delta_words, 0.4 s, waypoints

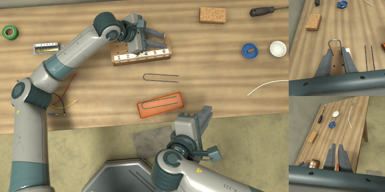R 190 695 51, 53 66 54, 22 51 -83, 9. L 70 857 337, 70 70 10, 15 0 -99, 29. Camera 956, 0 99 14, 100 0 0

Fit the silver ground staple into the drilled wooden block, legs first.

R open 1 L down 4 tipaway 0 close 29
